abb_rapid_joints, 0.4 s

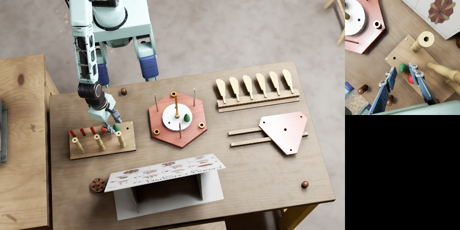R joints 14 32 3 111 14 35 -81, 502 -48 64, 8 15 -99, 86 -52 -1, 42. Torso joints 393. Base. Camera 1294 134 1747, -43 3 -90, 16 99 -4
MoveAbsJ [13.9,31.5,3.1,111.0,13.6,35.2,-81.1], vmax, fine, tool0;
g_MoveTo 41.6;
Set_torso [393.4];
Set_base [0.0,0.0,0.0];

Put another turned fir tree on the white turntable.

MoveAbsJ [13.5,34.2,2.4,111.7,15.9,31.8,-83.8], vmax, fine, tool0;
